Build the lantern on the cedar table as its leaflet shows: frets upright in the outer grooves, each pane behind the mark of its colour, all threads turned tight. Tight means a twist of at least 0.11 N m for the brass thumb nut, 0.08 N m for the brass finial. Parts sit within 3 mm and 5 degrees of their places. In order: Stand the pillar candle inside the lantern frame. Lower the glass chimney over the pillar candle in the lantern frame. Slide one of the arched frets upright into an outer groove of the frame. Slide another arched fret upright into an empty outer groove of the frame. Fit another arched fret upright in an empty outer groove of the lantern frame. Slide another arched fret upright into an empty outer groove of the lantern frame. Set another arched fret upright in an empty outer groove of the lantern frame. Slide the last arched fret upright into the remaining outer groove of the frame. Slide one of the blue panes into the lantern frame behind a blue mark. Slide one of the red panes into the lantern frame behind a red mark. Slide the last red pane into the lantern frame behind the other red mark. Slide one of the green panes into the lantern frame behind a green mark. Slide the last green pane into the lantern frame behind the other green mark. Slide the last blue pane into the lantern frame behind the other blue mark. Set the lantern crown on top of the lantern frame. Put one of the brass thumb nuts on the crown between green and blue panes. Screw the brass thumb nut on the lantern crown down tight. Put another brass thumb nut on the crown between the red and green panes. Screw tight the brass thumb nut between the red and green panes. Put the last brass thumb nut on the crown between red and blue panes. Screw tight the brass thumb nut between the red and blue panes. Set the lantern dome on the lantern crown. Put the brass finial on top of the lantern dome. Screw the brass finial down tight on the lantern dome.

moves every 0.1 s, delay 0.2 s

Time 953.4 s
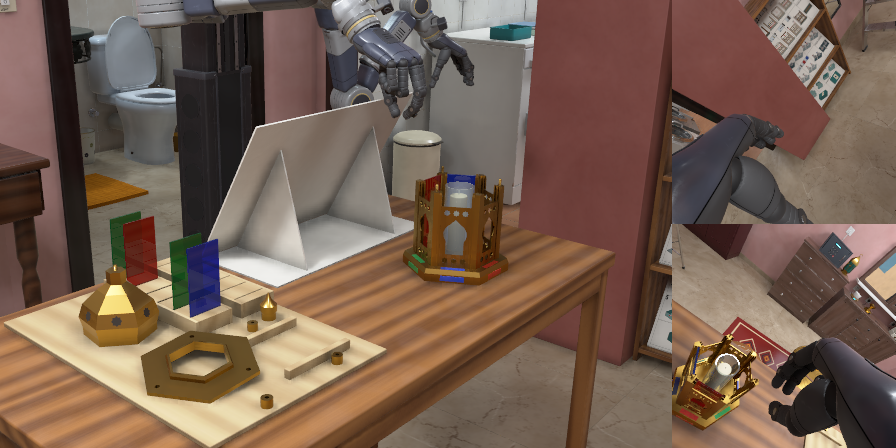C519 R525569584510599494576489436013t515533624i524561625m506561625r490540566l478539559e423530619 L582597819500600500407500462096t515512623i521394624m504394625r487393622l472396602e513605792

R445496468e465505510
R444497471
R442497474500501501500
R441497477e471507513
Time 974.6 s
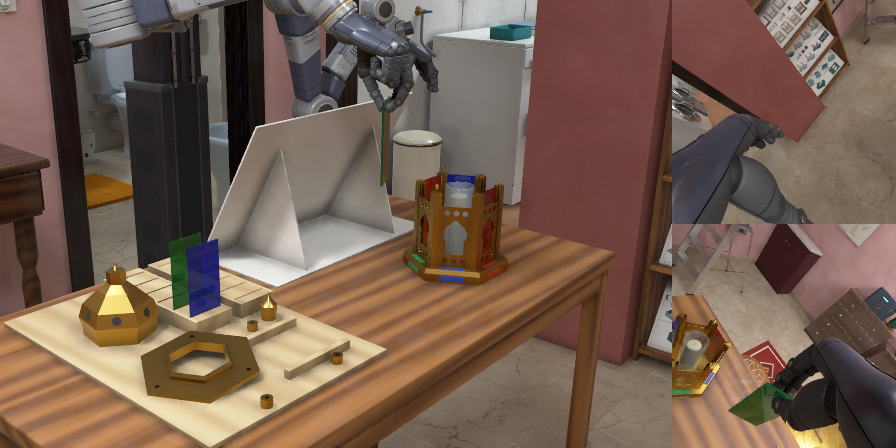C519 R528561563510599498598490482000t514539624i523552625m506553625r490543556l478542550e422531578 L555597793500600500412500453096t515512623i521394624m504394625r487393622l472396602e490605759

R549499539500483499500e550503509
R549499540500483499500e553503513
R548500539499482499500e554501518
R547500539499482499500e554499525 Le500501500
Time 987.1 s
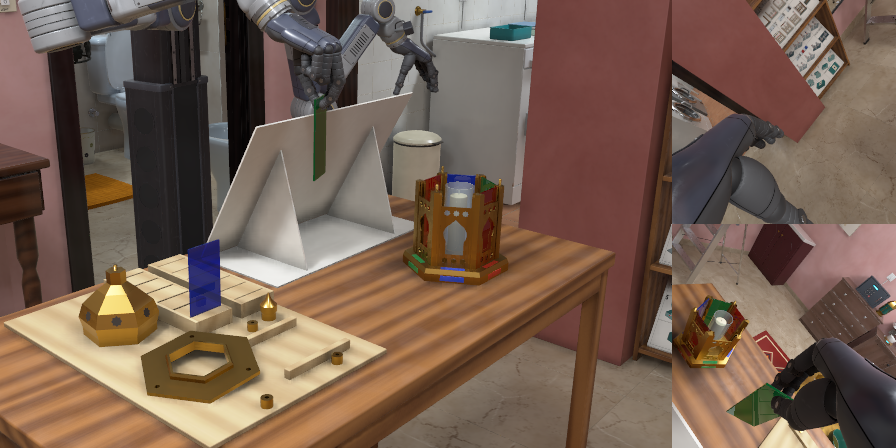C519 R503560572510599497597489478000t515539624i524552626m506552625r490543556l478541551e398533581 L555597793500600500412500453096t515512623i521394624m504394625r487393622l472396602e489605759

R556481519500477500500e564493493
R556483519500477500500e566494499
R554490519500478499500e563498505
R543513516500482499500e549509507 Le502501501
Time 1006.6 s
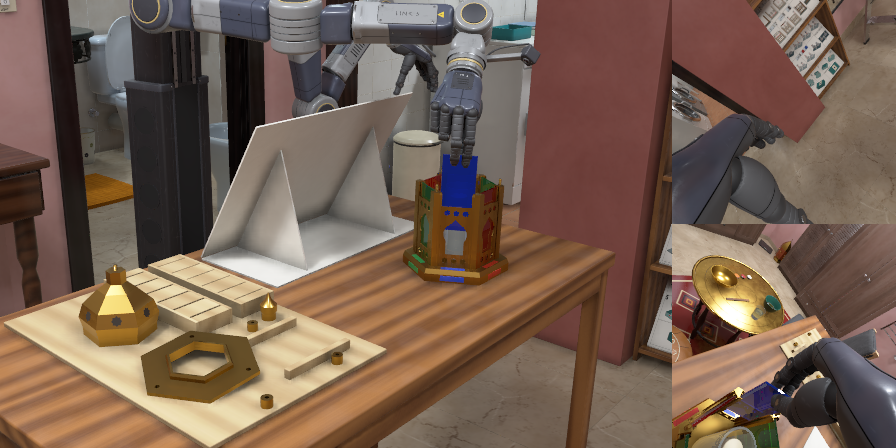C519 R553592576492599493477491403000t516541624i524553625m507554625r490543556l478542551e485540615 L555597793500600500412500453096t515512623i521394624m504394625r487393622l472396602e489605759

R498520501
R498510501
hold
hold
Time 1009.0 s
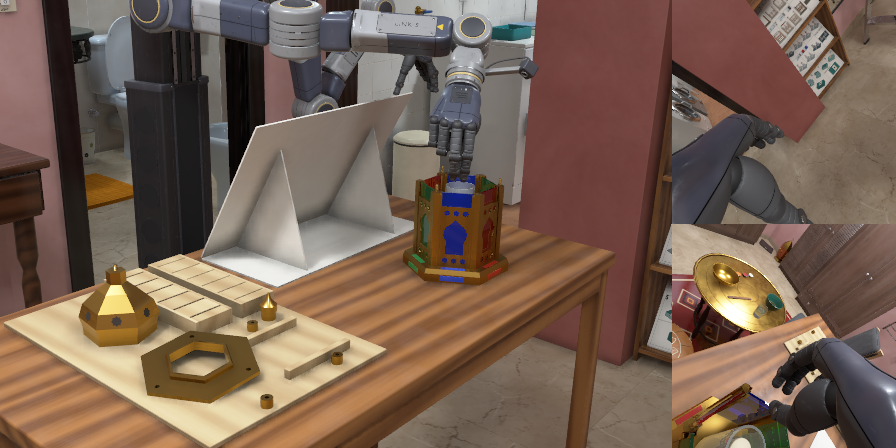C519 R553589575492599493478492403013t516533624i524561626m506561625r490541565l479539559e485538614 L555597793500600500412500453096t515512623i521394624m504394625r487393622l472396602e489605759

hold
hold
Rt499498501i500502501m500499500
Rt499489502i499513502m499493494
Rt499474502i497528502m499482476
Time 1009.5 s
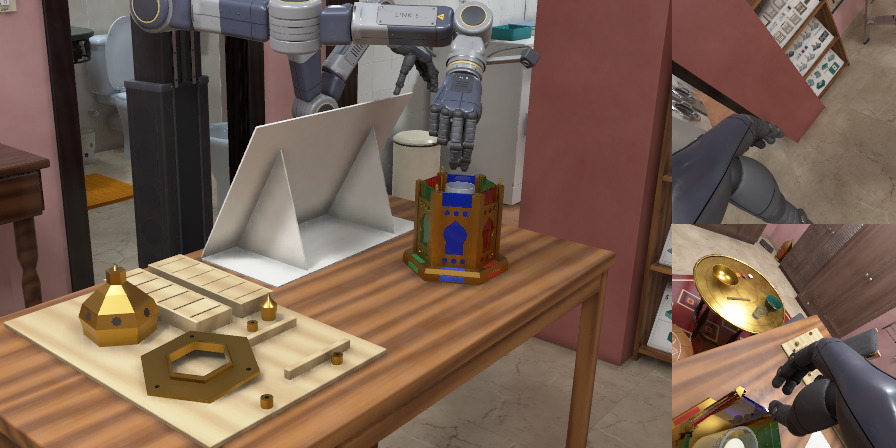C519 R554588575492599493478492403014t515533624i524562626m506561625r490541566l479539559e485538614 L555597793500600500412500453096t515512623i521394624m504394625r487393622l472396602e489605759

Rt500463500i494537499m499484461
Rt501465497i495531496m501492461
Ri494517495m501498476
Rm501499490
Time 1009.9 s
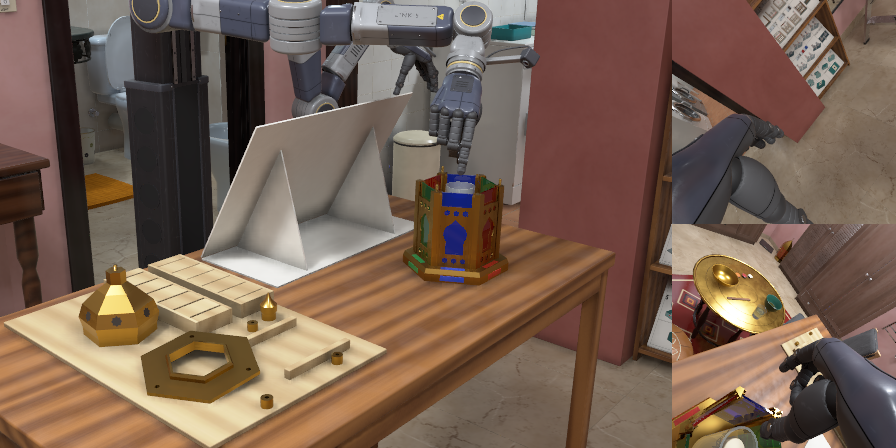C519 R554588575492599493478492403058t515498626i519599626m505543587r490541566l479539559e485538614 L555597793500600500412500453096t515512623i521394624m504394625r487393622l472396602e489605759

Rt500497499m500500495
Rm500501496
R494499495t500508501i500493500
R488497487501500499500t500515501i500489500
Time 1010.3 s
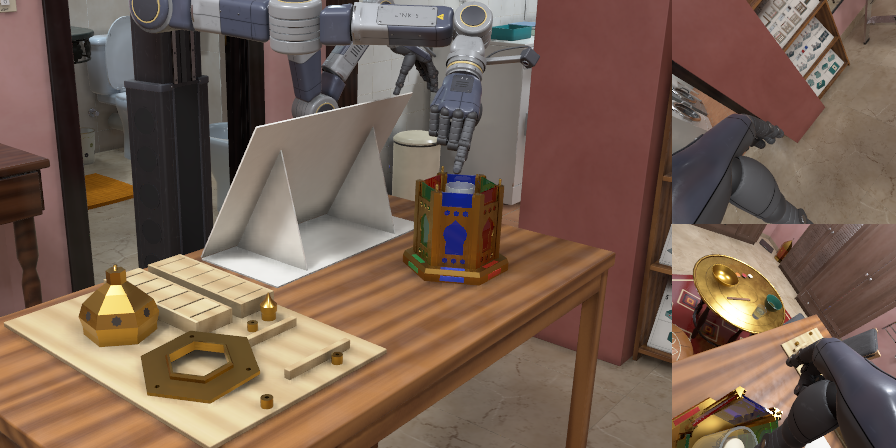C519 R553588575492599493478492403069t515488623i515601625m506543575r490541566l479539559e485538614 L555597793500600500412500453096t515512623i521394624m504394625r487393622l472396602e489605759

R478501473t500515499
R468510459502500498500t500512494i500490490
R461517451503500498500t500512487i501488483e464510462
R459518449504500498500t500511485i501489484e464509467
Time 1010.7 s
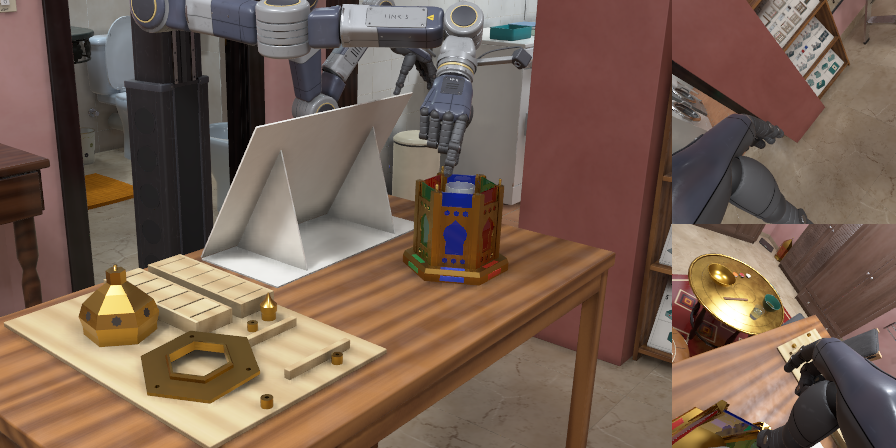C519 R545589565493600495478494403046t516505622i515588624m506544574r490541566l479539559e476540602 L555597793500600500412500453096t515512623i521394624m504394625r487393622l472396602e489605759

R459518451503499498500t500505491i500497493e463508471
R457517453503499498500t500503495i499500499
R454517455503500498500t500503499i500499500
R451517458503500498500t500502497i500498498
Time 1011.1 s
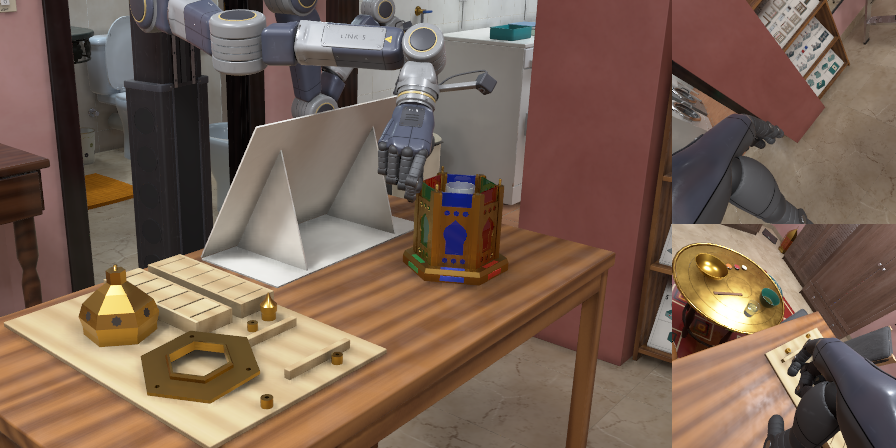C519 R528597543496600500478499402031t516515609i516579609m506544574r490541566l479539559e459544589 L555597793500600500412500453096t515512623i521394624m504394625r487393622l472396602e490605759

R449518461503500499500t500502499i500498499
R447518464502500499500t500505499i501495499m500500497r500500498l500501498e460508488
R445518467502500498500t500500499i500500499m500500501r500500501l501500500
R443517471502500498500m500500501l500500501
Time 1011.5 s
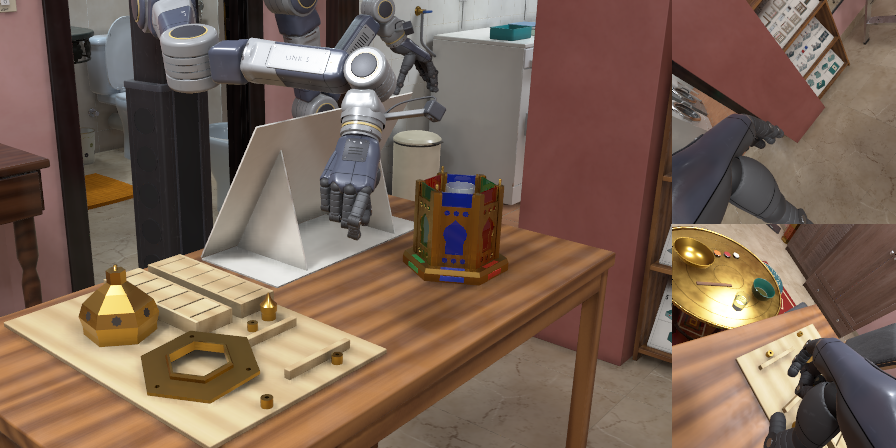C519 R506605526498600504478504403027t516518607i516576608m506544573r490541565l479539559e440549582 L555597793500600500412500453096t515512623i521394624m504394625r487393622l472396602e490605759

R442518472502500498500l500500501
R442517473502500498500t500499500i500501500e463509499
R442517474503500499500e468506501
R443517474502500499500e473506502
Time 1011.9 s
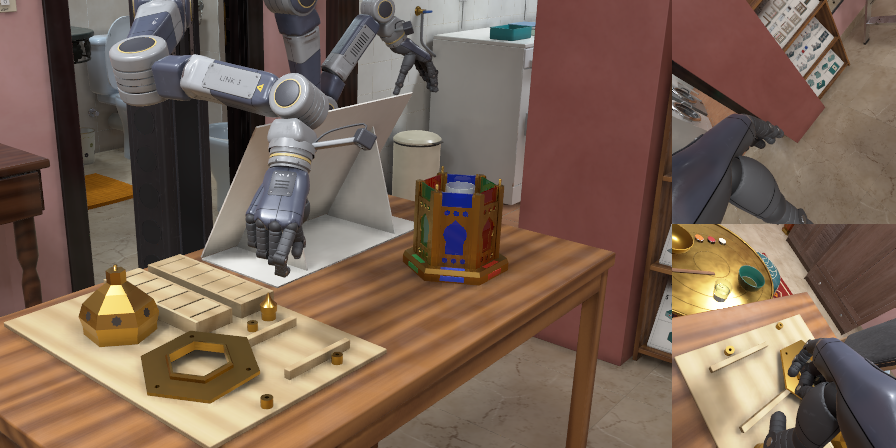C519 R481613513501600508478508403028t516517606i516577607m506544574r490541566l478539560e422553581 L555597793500600500412500453096t515512623i521394624m504394625r487393622l472396602e489605759

R454519479502500499500
R473522488
R490518496
R498508500
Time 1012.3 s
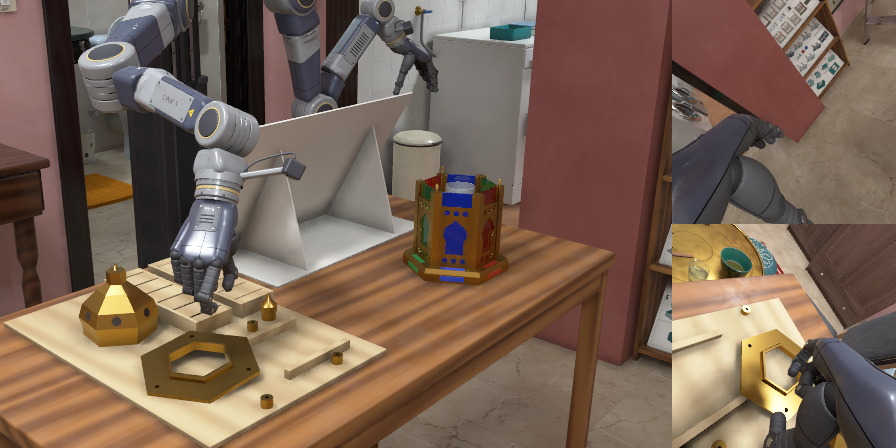C519 R462622504502599512479512403028t516517606i516577607m506544574r490541566l478539559e414557582 L555596793500600500412500453096t515512623i521394624m504394625r487393622l472396602e489605759

hold
hold
hold
R499499501
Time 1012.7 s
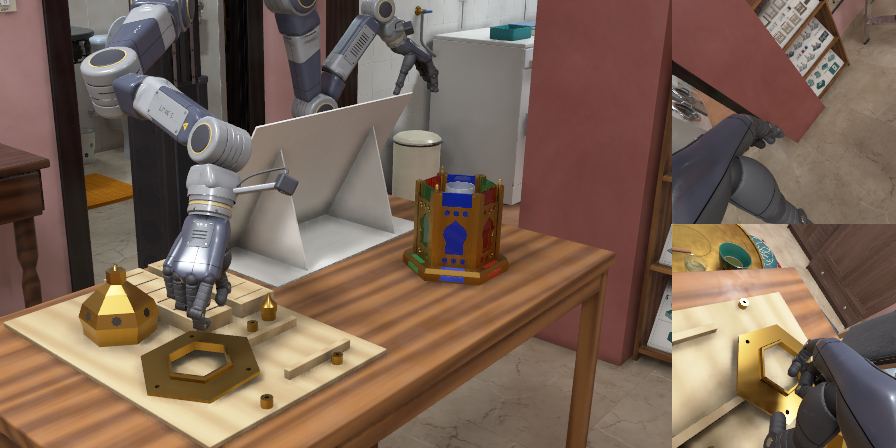C519 R462625504502599511479511403028t516517606i516577607m506544574r490541566l478539559e414558582 L555597793500600500412500453096t515512623i521394624m504394625r487393622l472396602e489605759

hold
R501499502
hold
hold
hold
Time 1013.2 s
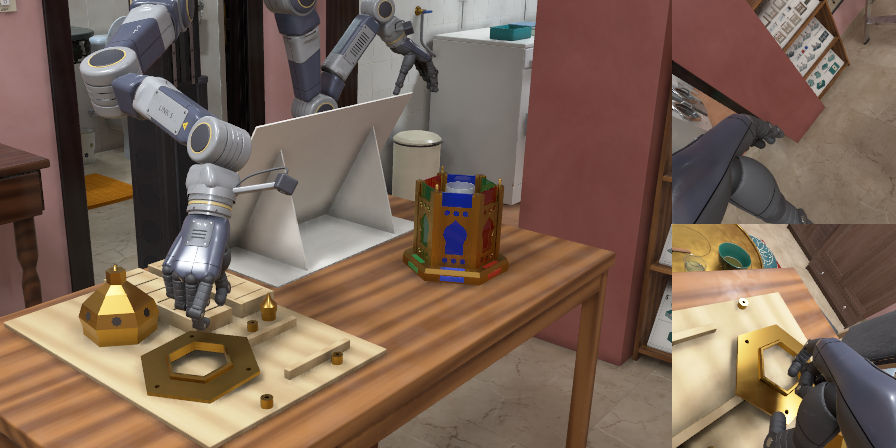C519 R462625504502599511479511403028t516517606i516577607m506544574r490541566l478539559e414558582 L555597793500600500412500453096t515512623i521394624m504394625r487393622l472396602e489605759

R499511501
R499522501499501499500
R500525501
R500521500
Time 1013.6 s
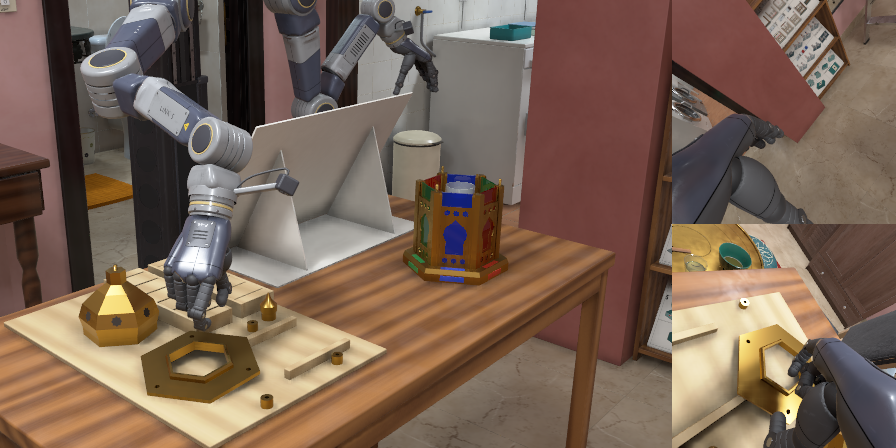C519 R462628504502599511478511403028t516517606i516577607m506544574r490541566l478539559e415560583 L555597793500600500412500453096t515512623i521394624m504394625r487393622l472396602e489605759

R500512501
R499503501
hold
hold
